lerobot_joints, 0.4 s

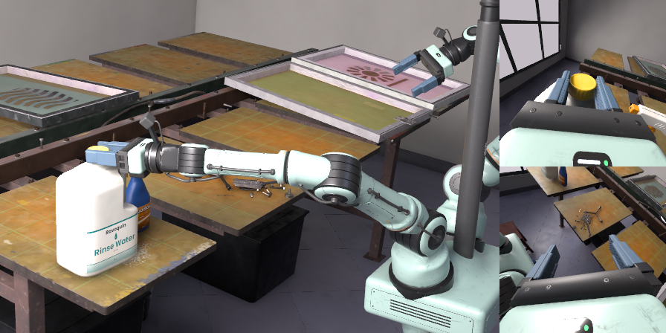R joints 3 -39 -12 109 26 75 87, 215 -246 344, 58 60 -55, 81 -48 34, 94. L joints 73 34 62 65 24 2 108, 556 622 264, 95 30 -11, 30 -95 0, 47. Torso joints 329. Camera -521 1710 868, 49 -78 -37, -82 -56 8
{"right_j1.pos": 2.5, "right_j2.pos": -38.8, "right_j3.pos": -12.3, "right_j4.pos": 108.9, "right_j5.pos": 26.3, "right_j6.pos": 75.1, "right_j7.pos": 86.7, "right_grip.pos": 100, "left_j1.pos": 72.8, "left_j2.pos": 34.2, "left_j3.pos": 62.1, "left_j4.pos": 65.4, "left_j5.pos": 24.1, "left_j6.pos": 2.4, "left_j7.pos": 108.4, "left_grip.pos": 50, "t1.pos": 328.8}

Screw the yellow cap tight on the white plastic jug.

{"right_j1.pos": 2.6, "right_j2.pos": -38.9, "right_j3.pos": -12.3, "right_j4.pos": 108.9, "right_j5.pos": 26.3, "right_j6.pos": 75.1, "right_j7.pos": 86.7, "right_grip.pos": 100, "left_j1.pos": 73.1, "left_j2.pos": 33.8, "left_j3.pos": 62.3, "left_j4.pos": 66.5, "left_j5.pos": 24.5, "left_j6.pos": 0.8, "left_j7.pos": 108.4, "left_grip.pos": 39, "t1.pos": 328.9}
